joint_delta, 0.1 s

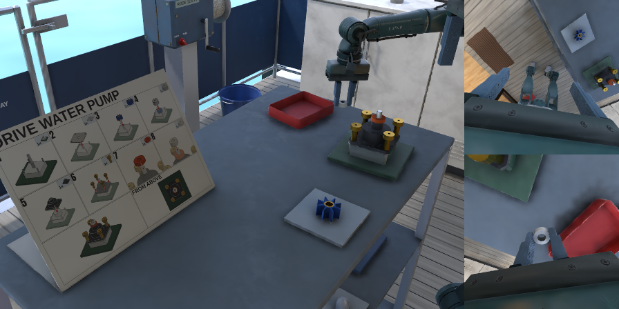R joints 74 78 -78 86 -93 86 -81, 428 -511 938, 0 0 -100, 100 -2 0, 26. L joints 120 17 -83 67 -68 115 -123, 472 89 1267, 0 0 -100, 0 -100 0, 110. Torso joints 411. Base. Camera 860 672 1510, -8 -85 -53, -100 9 1

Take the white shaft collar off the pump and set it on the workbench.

R486489440475501421488474 L501499500498500501499500 B500500500
